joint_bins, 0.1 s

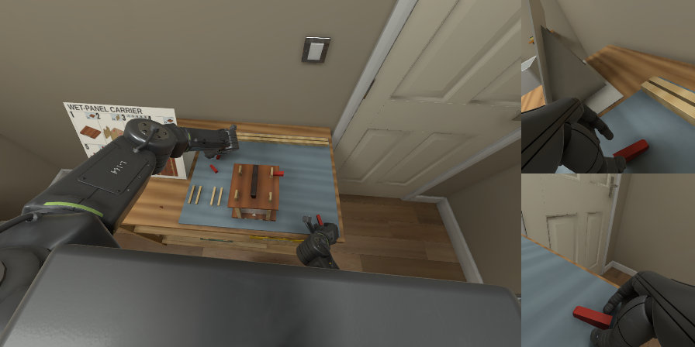R joints -25 13 -26 106 -48 -69 131, 327 -205 26, 49 10 -87, 21 -98 0, 13, tips 13 22 104, 12 57 105, 6 36 62, -8 34 55, -18 33 50. L joints 68 15 -123 50 55 -65 153, 602 246 58, 27 -3 -96, -9 -100 1, 14, tips 13 -21 104, 13 -57 105, 6 -36 62, -8 -34 55, -18 -32 49. Torso joints 908. Base. Head 5 60. Camera 119 6 741, 50 4 -87, 9 -100 0

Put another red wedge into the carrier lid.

128 128 128 128 128 128 128 38 128 129 128 128 128 128 128 128 128 128 128 128 128 128 128 128 128 128 128 128 128 128 43 128 128 128 128 128 128 128 128 128 128 128 128 128 128 128 128 128 128 128 128 128
